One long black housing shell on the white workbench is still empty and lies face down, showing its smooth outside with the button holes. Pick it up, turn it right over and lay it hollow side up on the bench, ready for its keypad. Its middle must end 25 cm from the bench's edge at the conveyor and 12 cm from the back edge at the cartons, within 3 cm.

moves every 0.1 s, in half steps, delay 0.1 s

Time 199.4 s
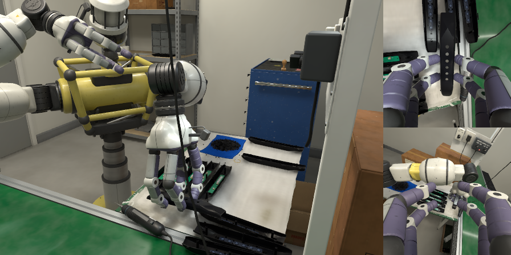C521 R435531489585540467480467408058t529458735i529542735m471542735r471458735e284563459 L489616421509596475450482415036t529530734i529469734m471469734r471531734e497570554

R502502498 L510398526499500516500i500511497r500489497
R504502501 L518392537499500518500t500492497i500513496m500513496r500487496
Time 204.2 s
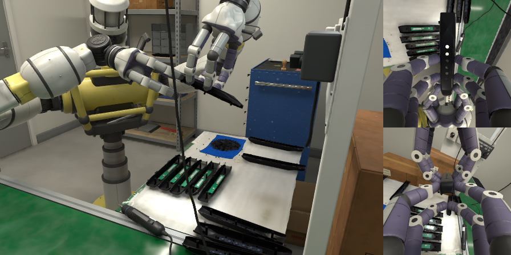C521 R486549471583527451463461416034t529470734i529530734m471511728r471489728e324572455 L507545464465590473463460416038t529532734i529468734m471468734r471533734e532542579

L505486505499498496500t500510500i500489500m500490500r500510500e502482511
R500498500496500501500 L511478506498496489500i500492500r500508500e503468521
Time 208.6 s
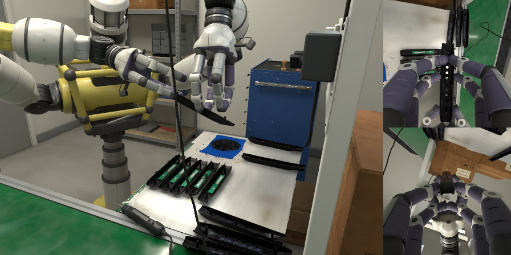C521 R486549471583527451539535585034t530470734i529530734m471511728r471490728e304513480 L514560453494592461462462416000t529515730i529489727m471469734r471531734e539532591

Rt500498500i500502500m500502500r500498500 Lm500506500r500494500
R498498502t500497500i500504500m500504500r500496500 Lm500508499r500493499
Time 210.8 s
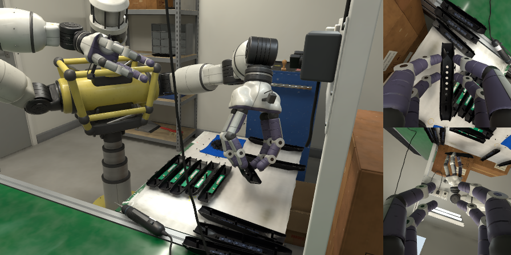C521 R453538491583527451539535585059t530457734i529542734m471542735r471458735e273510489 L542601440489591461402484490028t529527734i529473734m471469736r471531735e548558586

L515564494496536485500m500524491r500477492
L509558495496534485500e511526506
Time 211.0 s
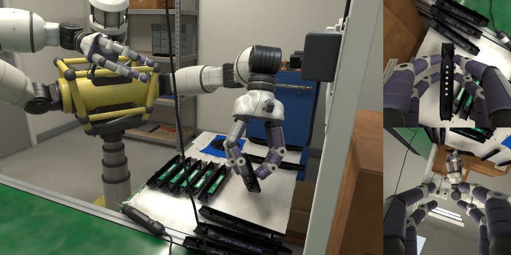C521 R453538491583527451539535585059t530457734i529542734m471542735r471458735e273510489 L544607439488591461401488503028t529527734i529473734m471469736r471531735e549562585

L505552497496530487500m500525491r500476491
L502544498497522491500r500475491
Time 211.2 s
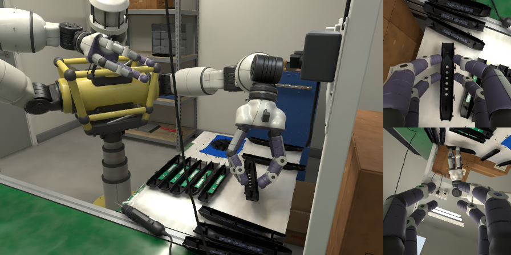C521 R453538490583527451539535585059t530457734i529542734m471542735r471458735e273510489 L545614439488592462402494516028t529527734i529473734m471469735r471531735e550565585

L500542500499514496500m500526490
L500534500498506498500m500527490r500474490
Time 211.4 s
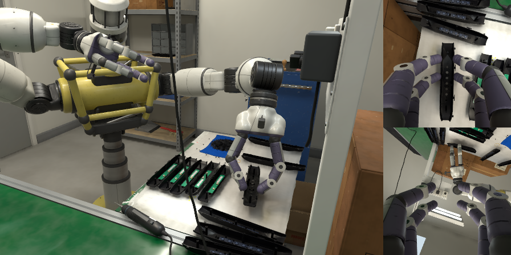C521 R453538491583527451539535585059t530457734i529542734m471542735r471458735e273510489 L545619438487591462403497526028t529527734i529473734m471469735r471531735e551568586

L500524500
L500516500m500528489r500473490
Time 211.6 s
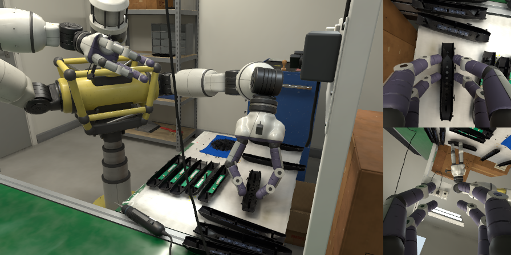C521 R453538491583527451539535585059t530457734i529542734m471542735r471458735e273510489 L545623438487591462404498528028t529527734i529473734m471469735r471531735e552570586

L500512500m500529489r500472489
hold
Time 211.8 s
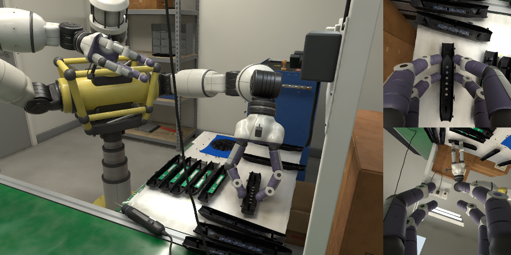C521 R453538491583527451539535585059t530457734i529542734m471542735r471458735e273510489 L545624438487591461404499528028t529527734i529473734m471470735r471531735e552571586

Lm500530489r500471489
Lr500470489
Lm500531488
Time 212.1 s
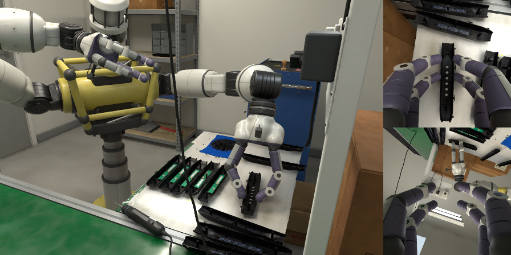C521 R453538491583527451539535585059t530457734i529542734m471542735r471458735e273510489 L545624438487591461404499528028t529527734i529473734m471470735r471530735e552571586

L500500500500500500500r500469488
Lm500532488
Lr500468487
Lm500533487r500467487
Lt500508500i500492500m500525488r500475488
Lt500517500i500483500m500515490r500486490
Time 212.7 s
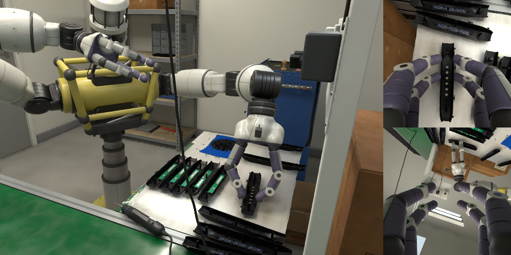C521 R453538491583527451539535585059t530457734i529542734m471542735r471458735e273510489 L545624438488591461404499528028t529527734i529473734m471470735r471530735e552571586

Lm500512491r500488491
Lm500510493r500490493
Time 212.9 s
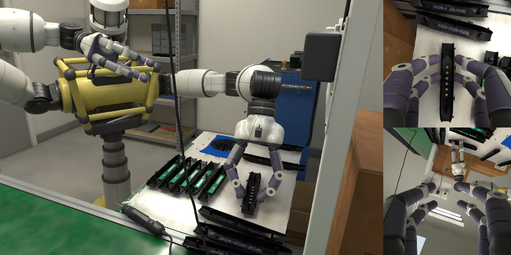C521 R453538491583527451539535585059t530457734i529542734m471542735r471458735e273510489 L545624438488591461404499528043t529535735i529466734m471470733r471531733e552571586

Lm500507496r500492496
Lm500505497r500495497
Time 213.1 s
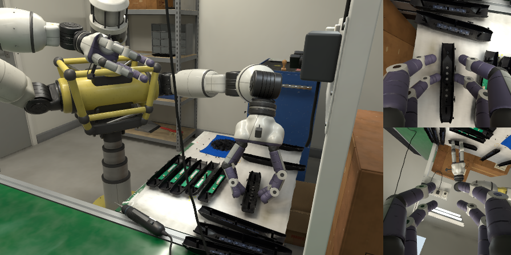C521 R453538491583527451539535585059t530457734i529542734m471542735r471458735e273510489 L545624438487591461404499528061t529544735i529457734m471469730r471531730e552571586

L500496500m500503499r500497499
L500484500m500501500r500499500
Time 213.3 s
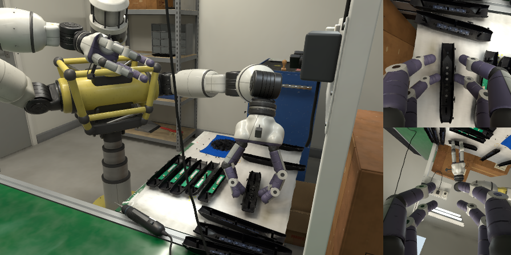C521 R453538491583527451539535585059t530457734i529542734m471542735r471458735e273510489 L545624438487591461404499528062t529544734i529457734m471469730r471532730e552571586

L500464502m500498501r500501501
L499436508m500496502r500503502
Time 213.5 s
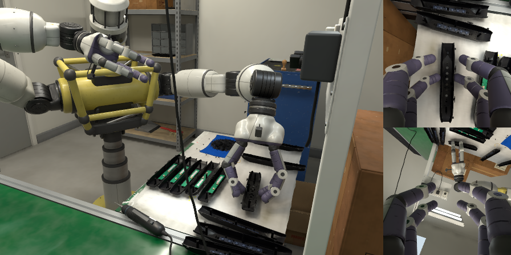C521 R453538491583527451539535585059t530457734i529542734m471542735r471458735e273510489 L545622438487591461404499528062t529544734i529457734m471468730r471533730e552570586

L495412515m500494503r500505502
L489402529m500492503r500507503e500446514
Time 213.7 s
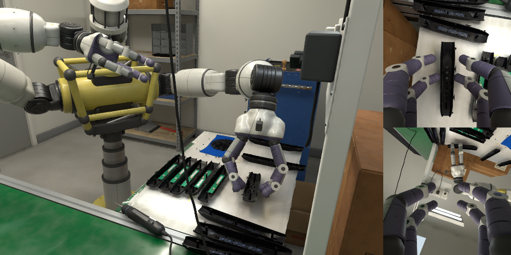C521 R453538491583527451539535585059t530457734i529542734m471542735r471458735e273510489 L545615439487591461404499528062t529544734i529457734m471466731r471534732e551566587

L486410538502500500500m500492502r500508502e505448521
L484418546r500506502e513456530
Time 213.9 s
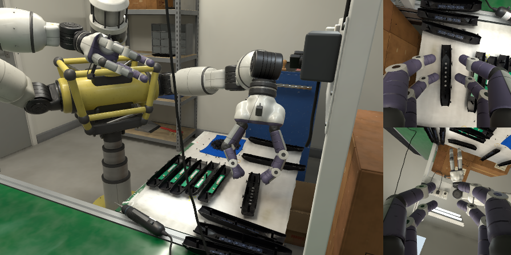C521 R453538491583527451539535585059t530457734i529542734m471542735r471458735e273509489 L543605443488591461404499528062t529544734i529457734m471461733r471539733e552560589

L484428548m500497501r500504501e516468529
L485448540e512472524
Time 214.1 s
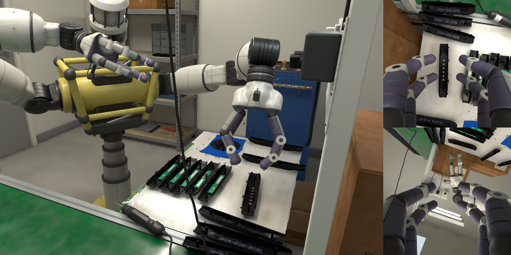C521 R453538491583527451539535585059t530457734i529542734m471542735r471458735e273510489 L542598446488591461404499528062t529544734i529457734m471458734r471542734e553558591

L492464527e507482517
L494486513
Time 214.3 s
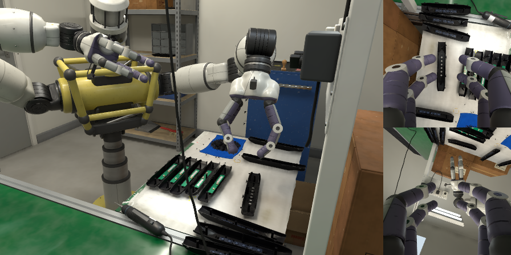C521 R453538491583526451539535585059t530457734i529542734m471542735r471458735e273510489 L541592451488591461404499528062t529544734i529457734m471457734r471543735e555555595

hold
hold
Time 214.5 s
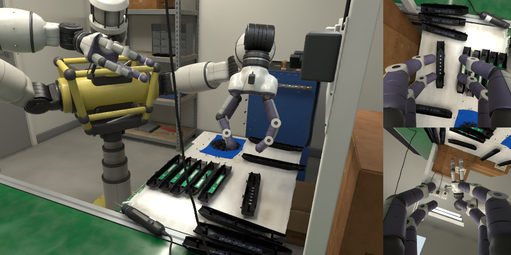C521 R453538491583527451539535585059t530457734i529542734m471542735r471458735e273510489 L540590452488591461404499528062t529544734i529457734m471456735r471543735e556554596

hold
hold
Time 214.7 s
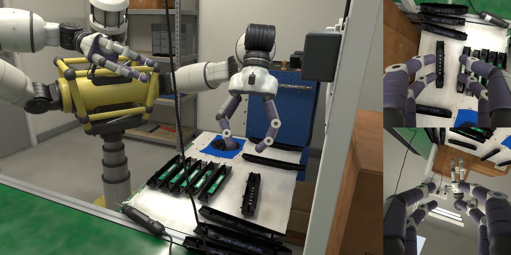C521 R453538491583527451539535585059t530457734i529542734m471542735r471458735e273510489 L540590452487591461404499528062t529544734i529457734m471456735r471543735e555554595

hold
hold
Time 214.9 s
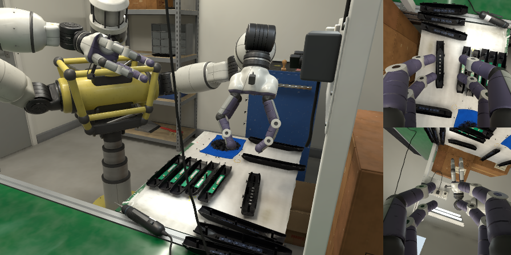C521 R453538491583527451539535585059t530457734i529542734m471542735r471458735e273509489 L540590452487591462404498528062t529544734i529457734m471456735r471543735e555554595

hold
hold
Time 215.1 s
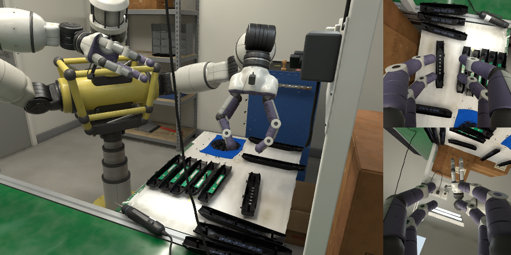C521 R453538491583527451539535585059t530457734i529542734m471542735r471458735e273509489 L540590452487591462404498528062t529544734i529457734m471456735r471543735e555554595

hold
hold
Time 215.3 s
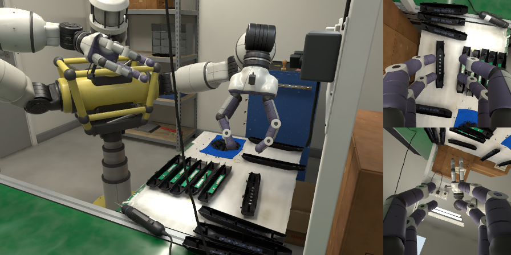C521 R453538491583527451539535585059t530457734i529542734m471542735r471458735e273509489 L540590452487591462404498528062t529544734i529457734m471456735r471543735e555554595

hold
hold
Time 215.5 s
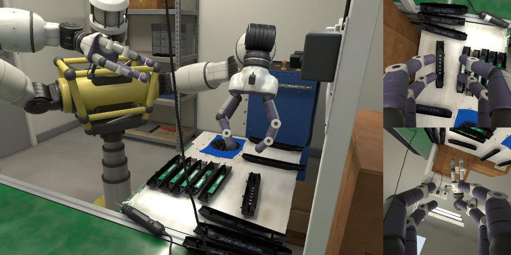C521 R453538491583527451539535585059t530457734i529542734m471542735r471458735e273509489 L540590452487591462404498528062t529544734i529457734m471456735r471543735e555554595

done
